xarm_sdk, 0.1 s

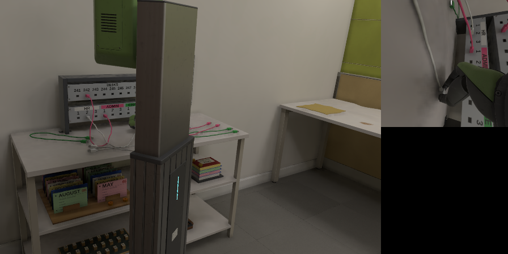R 371 -619 764, 26 -72 -64, 94 35 -1, 2, tips 15 34 124, 16 58 125, 6 43 72, -10 40 63. Base. Camera -573 933 1352, 35 -89 -30, -92 -39 7
arm.set_servo_cartesian([370.6, -618.8, 763.9, -179.5, 50.0, 110.6])
arm.set_gripper_position(18)
arm.move_thumb(15.4, 33.9, 123.5)
arm.move_index(15.8, 58.4, 124.8)
arm.move_middle(6.2, 43.4, 71.7)
arm.move_ring(-10.1, 40.4, 63.3)
base.move(0.0, 0.0, 0.0)

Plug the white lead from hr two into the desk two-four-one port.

arm.set_servo_cartesian([370.9, -618.8, 764.1, -179.5, 50.0, 110.6])
arm.set_gripper_position(0)
arm.move_thumb(19.3, 66.1, 107.8)
arm.move_index(21.8, 27.0, 107.8)
arm.move_middle(6.2, 43.4, 68.8)
arm.move_ring(-10.0, 40.4, 60.4)
